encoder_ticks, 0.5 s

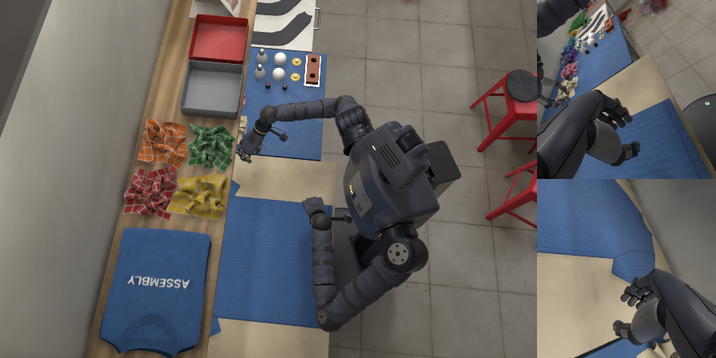R joints -23 37 22 113 62 -67 -34, 377 -394 82, 0 0 -100, 88 48 0, 31, tips 15 23 124, 21 70 125, 4 70 125, -12 71 122, -28 72 110. L joints 48 20 -97 125 42 -59 4, 202 -81 96, 0 0 -100, 20 98 1, 31, tips 15 -23 124, 21 -70 125, 4 -70 125, -12 -71 122, -27 -73 109. Torso joints 751. Base. Camera 557 421 1784, -12 -38 -92, -96 26 1
1782,2473,2302,3336,2752,1287,1666,31,15,23,124,21,70,125,4,70,125,-12,71,122,-28,72,110,2593,2280,940,3468,2531,1382,2095,31,15,-23,124,21,-70,125,4,-70,125,-12,-71,122,-27,-73,109,751,0,0,2048

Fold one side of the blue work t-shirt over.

2009,2488,2130,3179,2730,1286,1645,32,15,23,124,21,70,125,4,70,125,-12,71,122,-28,72,110,2562,2235,900,3441,2506,1390,2071,32,15,-23,124,21,-70,125,4,-70,125,-12,-71,122,-27,-72,110,751,0,0,2048
